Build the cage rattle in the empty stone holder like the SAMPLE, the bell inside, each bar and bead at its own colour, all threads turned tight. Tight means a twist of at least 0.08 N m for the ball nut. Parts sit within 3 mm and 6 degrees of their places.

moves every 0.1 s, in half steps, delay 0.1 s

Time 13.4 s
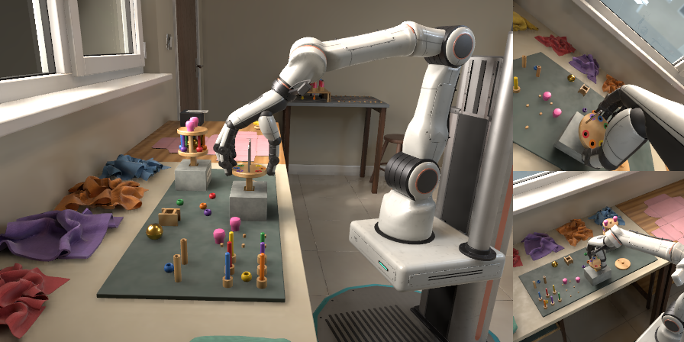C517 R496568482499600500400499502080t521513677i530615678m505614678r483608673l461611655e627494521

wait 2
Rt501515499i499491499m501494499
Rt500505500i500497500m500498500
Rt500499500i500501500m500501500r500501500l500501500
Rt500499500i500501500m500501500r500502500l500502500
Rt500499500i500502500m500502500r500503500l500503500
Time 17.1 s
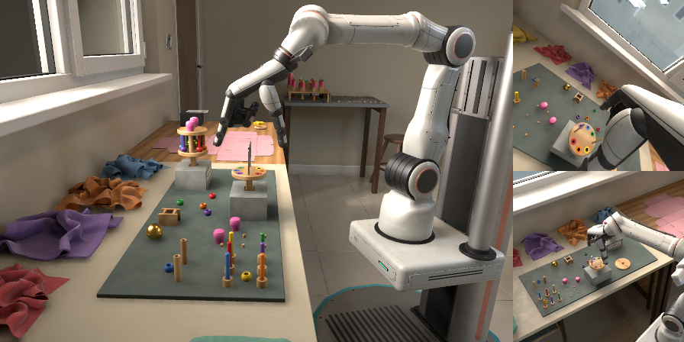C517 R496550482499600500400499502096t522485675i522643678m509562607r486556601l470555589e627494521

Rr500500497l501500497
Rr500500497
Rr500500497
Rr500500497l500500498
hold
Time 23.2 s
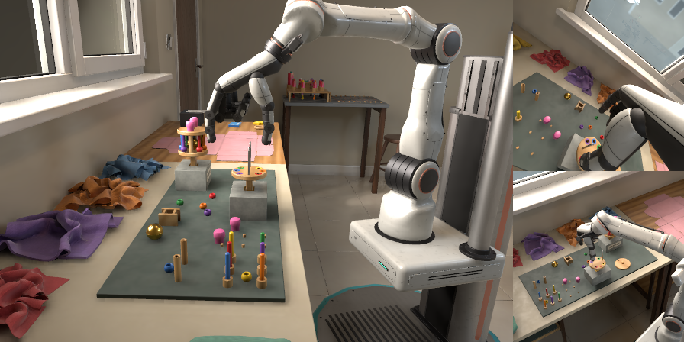C517 R489546468499600501401499511067t522507676i522629678m509562605r486557594l470555584e615493517

R458534412498514501500t500511500i500488500
R458536415498514501500t500510500i500488500
R459538417498512501500t500509500i500488500
R461540416498512501500t500509500i500488500
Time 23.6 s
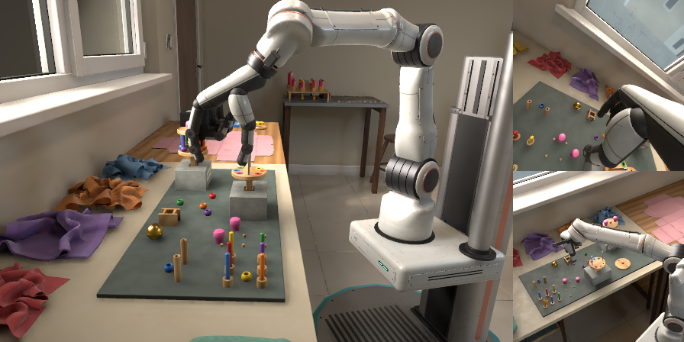C517 R480553449499600501402499521044t522522677i522613678m509562605r486557594l470555584e599494506

R461542420498512501500t500509500i500488500
R461546420498512501500t500509500i500488500
R463550423498512501500t500510500i500488500
R469550432498512501500t500510500i500493500
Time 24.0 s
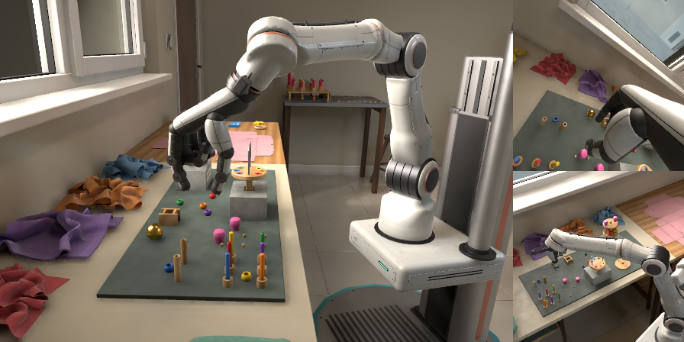C517 R471563431499600501405499530024t522534677i522597678m509562605r486557594l470555584e584501492

R472550444498510501500t500510500i500494500
R482544466498506501500t500501499i500496499
R494536487498504501500t500505498i501489497m500500497r500501497l500501498
R500518500t500499500i500499500m499500500r500500499l500501500
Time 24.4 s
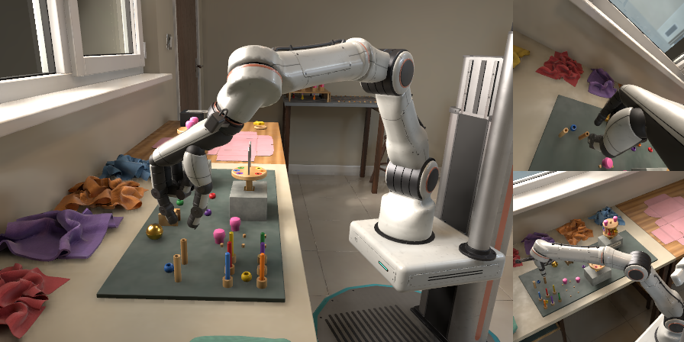C517 R466574418500600501407499537009t522544676i522588678m509562605r486557594l470555584e575509480

Rt500506499i500496499m500500499r500500499l500500499
Rt500511497i501491497m500500496r500500496l500500497
Rt501516496i502485495l501501496
Rt500494502i499506502m500500503r500500503l500500502
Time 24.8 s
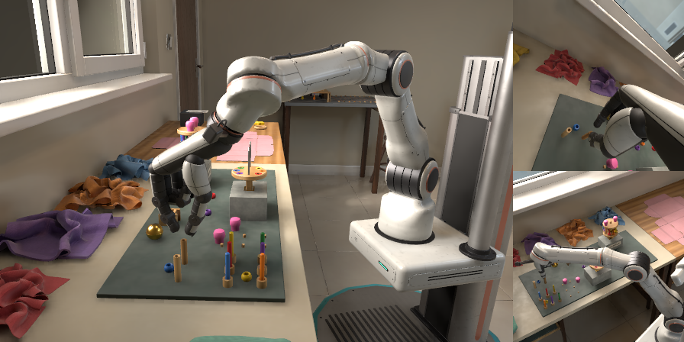C517 R465577418499600501408499538000t522551674i523580676m509562602r486557591l470556582e575509480

Rt500496502i499505502m500500503r500500502l500499502
Rt499492503i498511503m500500503r500500503l500500503
R502496503m500500502r500500502l501500502
hold
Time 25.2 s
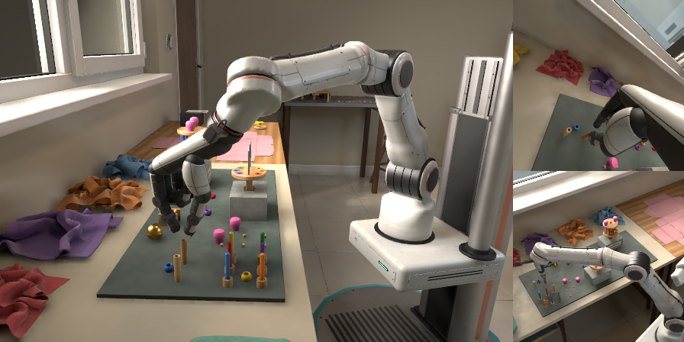C517 R465577418499600500407499538001t522549676i523582677m509562604r486557592l469556583e575509480

hold
hold
R502516503
R504532502
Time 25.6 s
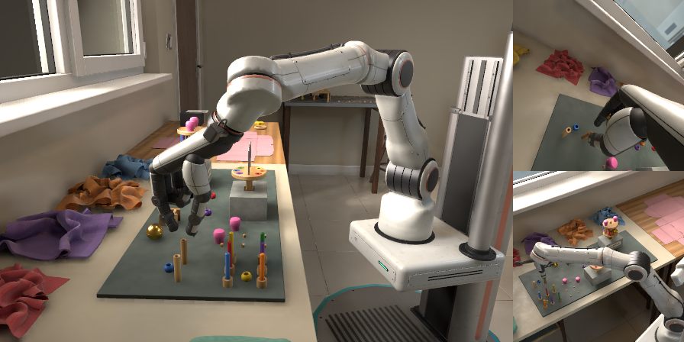C517 R465577418499600500407499538006t521546677i522586678m509562606r486557594l470556585e575509480

R502538503
R501530502
R501516502
R502504503
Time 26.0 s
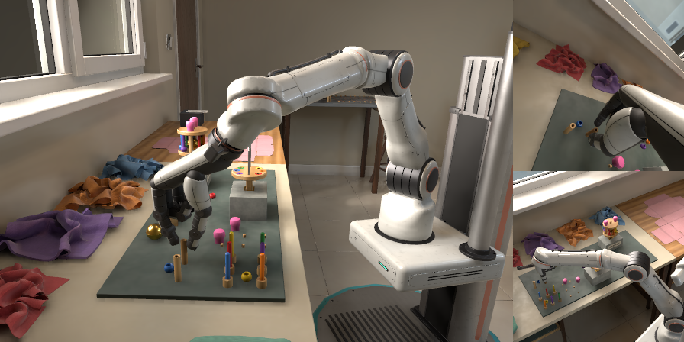C517 R466584418499600500407499538006t521546677i522586678m509562606r486557594l470556585e575509480

R502498503
Rt500505500i500498501
Rt500507500i500496501
Rt500507500i501494500
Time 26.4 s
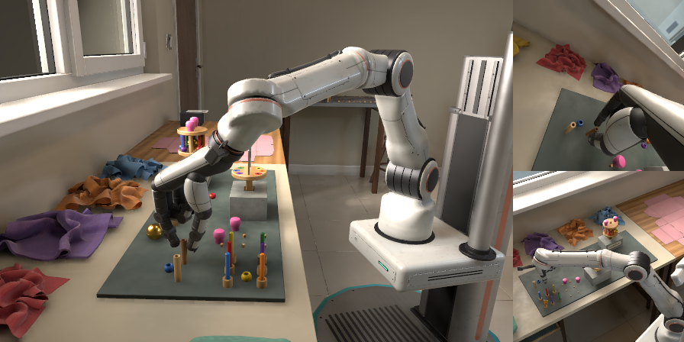C517 R466585418499600500407499538003t521549677i522586679m509562606r486557594l470556585e575509480

Rt500506500i501492500
Rt500501499i500497499
Rt501505498i501494498m500500498r500500498l500500499
R501498502t501510496i502490496m500499495r500500496l500500496
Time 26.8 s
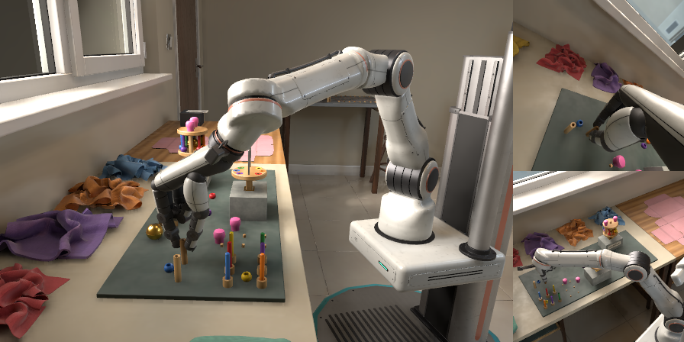C517 R466585418499600500407499538000t521552677i522581679m509562606r486557594l470556585e575509480

Rt501513496i502488496r500500496l501500496
Rm500500495r500500496l501501496
Rm500500495r500500496l501501496
Rm500500496r499500496
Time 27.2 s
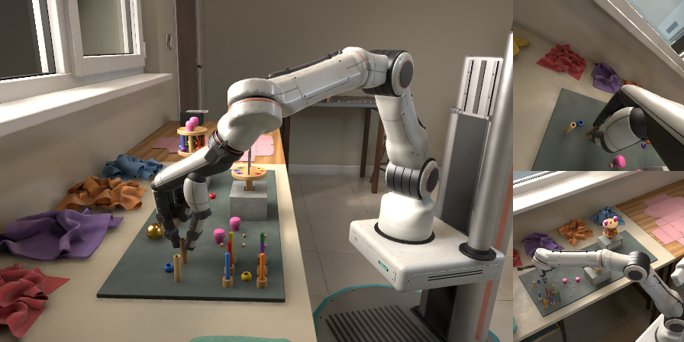C517 R466585418499600500407499538000t521553676i523580678m509562599r486557589l470556580e575509480

Ri502489496m500500496r499501496l500501497
Rm500500496r500501496l500501497
R501494502m500500496r500501496l500501497
R502476503t502511497m500500496r500501496l500501497
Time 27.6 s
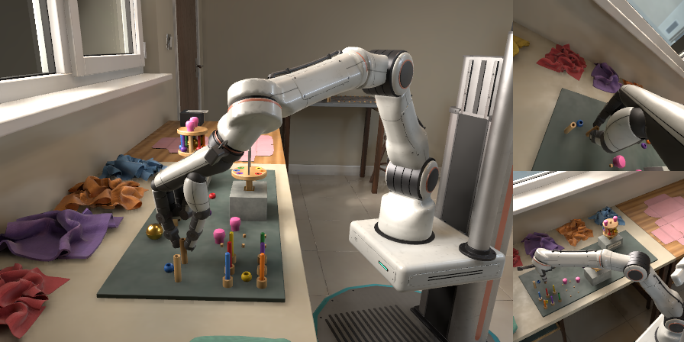C517 R466585418499600500407499538000t521553676i523580678m509562594r486558584l470558575e575509480

R504454507
R514436524m500501497r499502498l500501498
R526430545
R534428562499498498500m500502498r499502499
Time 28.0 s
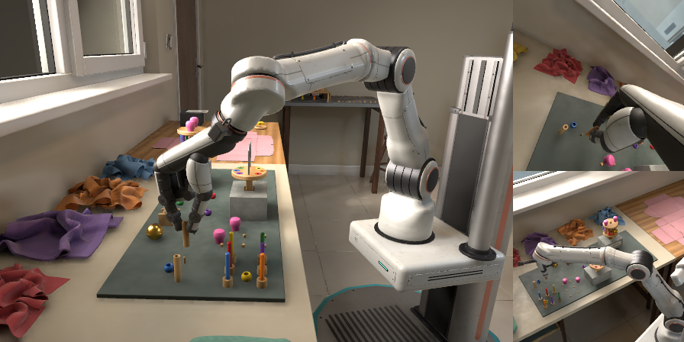C517 R468575421499600500407499538000t521553677i523580678m509563590r486559580l469559572e577507482

R538428571
R540430574
R543434575502500499500
R544436577
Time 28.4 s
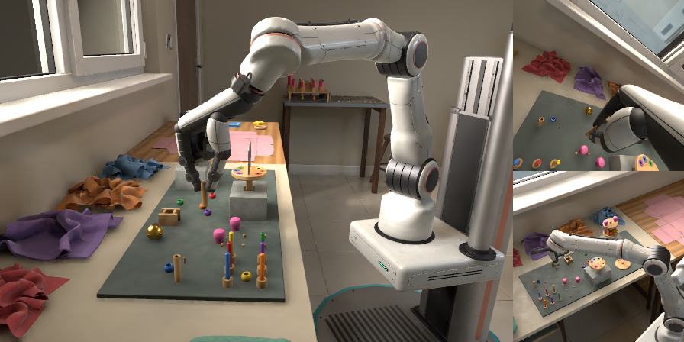C517 R475560436499600499407499537000t521553677i523580678m509564589r485560580l469559572e587499494

R543434579
R543436579
R544440581502498499500
R544440581
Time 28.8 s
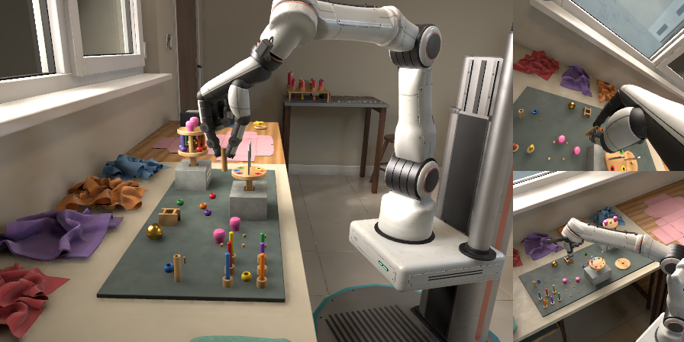C517 R484546453499600500407499537000t521553677i523580678m509564589r485560580l469559572e599494505

R544442581
R543452579t502512496i501490497r500501499
R539464573
R527494547
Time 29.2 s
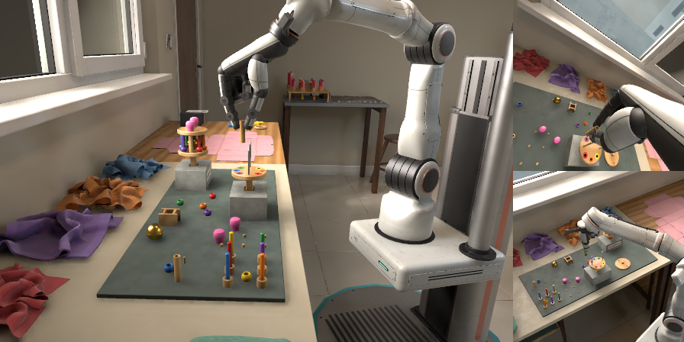C517 R493535470499600500407499536000t522554676i523581678m509564589r485561579l469559572e612493515

R513518523
R503520508
R499506503
hold
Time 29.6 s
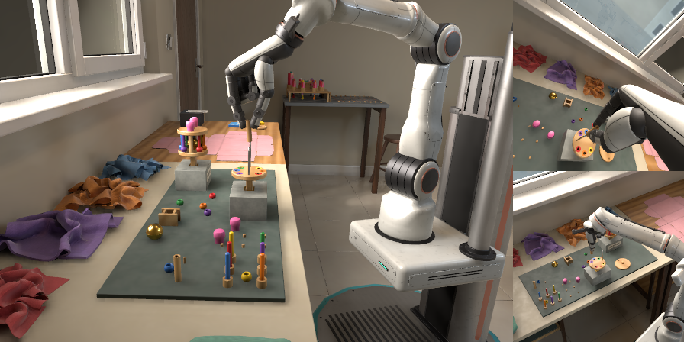C517 R496537474499600500407499536000t522554676i523581679m509564589r486561579l469559572e617493518

R501500502
R501500502
R503504501502500506500
R506508498504500509500
R509510499504498509500
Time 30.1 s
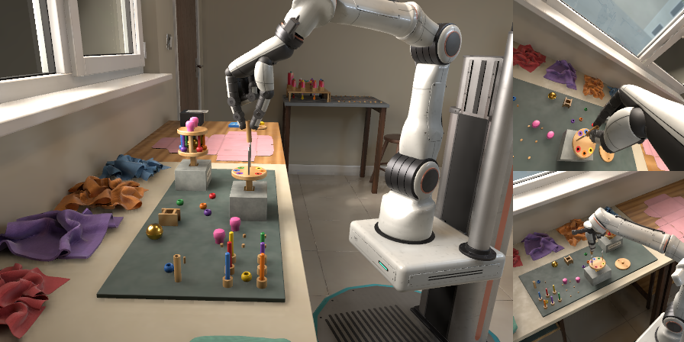C517 R496538474498600501407498536000t522554676i523581679m509564589r486561579l469559572e618493519

R506512501503500508500
R503514501502500506500
R501516502
R501510502500500500500
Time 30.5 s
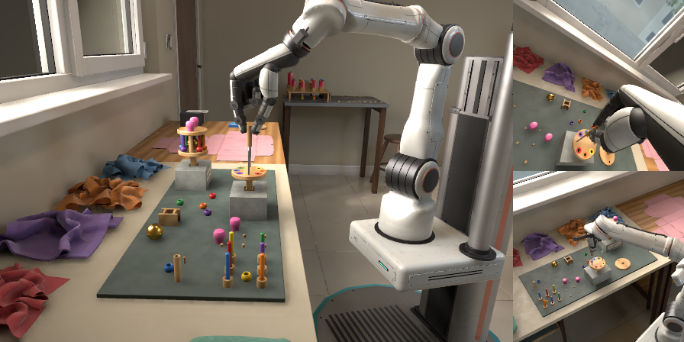C517 R497541474492600503407491536000t522554676i523581679m509564589r486561579l469559572e621493521

hold
hold
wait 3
R498500501
hold
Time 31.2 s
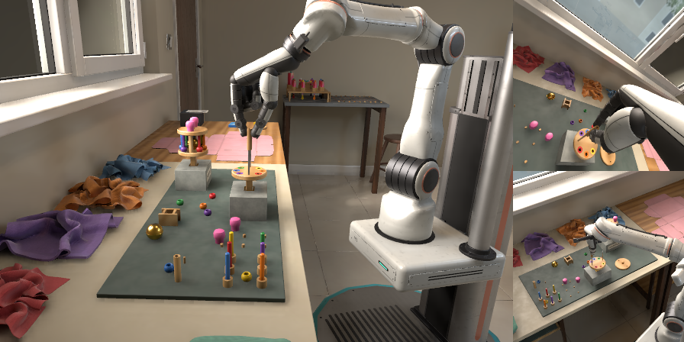C517 R497542474492600503407491536000t522554676i523581679m509564589r486561579l469559572e621493521

hold
hold
R501516502
R501534502
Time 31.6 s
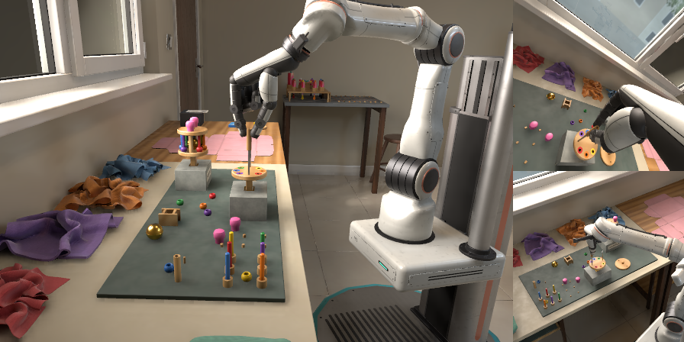C517 R496542474492600503407491536000t522554676i523581679m509564589r486561579l469559572e621493521

R501544502
R501544502
R501542502
R500536500
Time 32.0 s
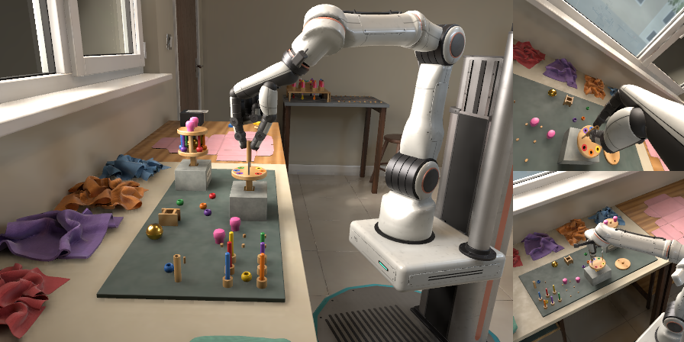C517 R497551474492600503407491536000t522554676i523581679m509564589r486561579l469559572e621493521

R500526500
R501518502t502510497i502488496
R501508502
R501502502
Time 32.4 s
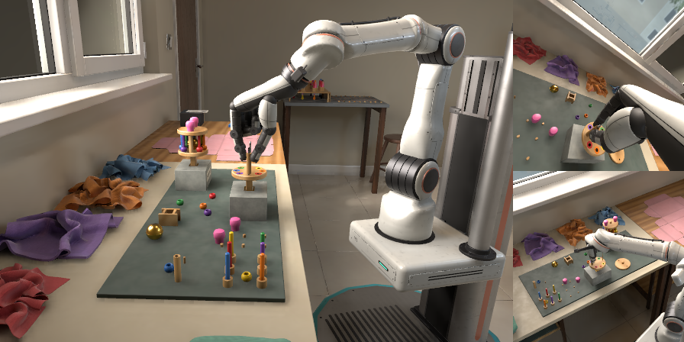C517 R497557474492600503407491536000t522554676i523581679m509564589r486561579l469559572e621493521

hold
hold
Rt501508498i501491497
Rt500503499i500497499
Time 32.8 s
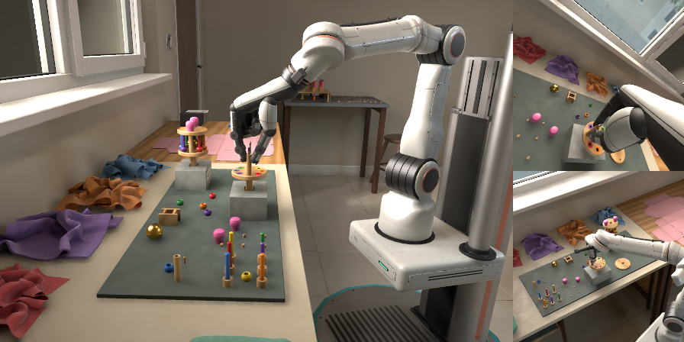C517 R497558474492600503407491536000t522554676i523581678m509564589r486561579l469559572e621493521

Rt500499500i500501500
Ri500501500
Rt500499500i500502500
Rt501498500i500502500
Rt500495500i499505500m500499502r500499502l500499502
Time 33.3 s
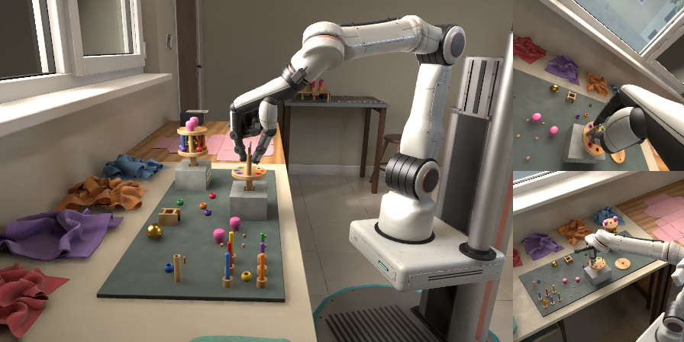C517 R497558474492600503407491536001t522552677i523583679m509564589r486561579l469559572e621493521

Ri499504500m500500503
Rm500498509r500497509l501497507
Rm500499506r500498506l501498504
Rm499499509l501498507
